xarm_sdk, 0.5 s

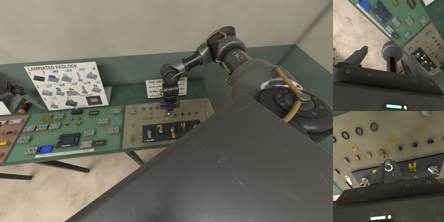R 428 -293 88, 0 0 -100, -49 -87 0, 21. L 550 228 406, 0 0 -100, 0 -100 0, 110. Head -36 58. Camera 107 -40 744, 43 -31 -85, -58 -81 0
right.set_servo_cartesian([427.6, -292.6, 88.4, -179.9, -0.2, -29.1])
right.set_gripper_position(160)
left.set_servo_cartesian([549.9, 228.2, 406.2, 180.0, 0.1, 0.0])
left.set_gripper_position(850)
head.move(-35.7, 57.7)

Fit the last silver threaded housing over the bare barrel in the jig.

right.set_servo_cartesian([323.0, -319.4, 87.9, -179.9, 0.0, -29.1])
right.set_gripper_position(0)
left.set_servo_cartesian([549.3, 228.3, 406.4, 180.0, 0.1, 0.1])
head.move(-35.6, 57.7)
